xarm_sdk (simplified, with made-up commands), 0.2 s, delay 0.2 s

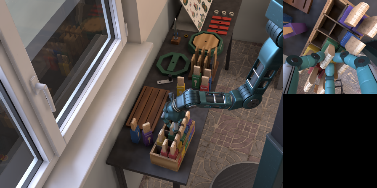R 223 395 173, 6 3 -100, -74 -67 -7, 16, tips 0 -20 152, 13 7 151, -12 7 151. Base. Camera -703 859 1527, 64 -23 -73, -42 -90 -9
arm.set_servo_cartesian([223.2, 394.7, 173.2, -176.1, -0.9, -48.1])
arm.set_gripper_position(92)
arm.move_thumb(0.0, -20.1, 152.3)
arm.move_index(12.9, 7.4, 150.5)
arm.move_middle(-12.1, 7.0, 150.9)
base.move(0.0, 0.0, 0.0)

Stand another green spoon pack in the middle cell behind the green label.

arm.set_servo_cartesian([223.0, 394.4, 164.5, -175.9, -0.8, -48.1])
arm.set_gripper_position(7)
arm.move_thumb(0.0, -16.1, 150.3)
arm.move_index(11.9, 5.4, 149.5)
arm.move_middle(-11.1, 4.0, 149.9)
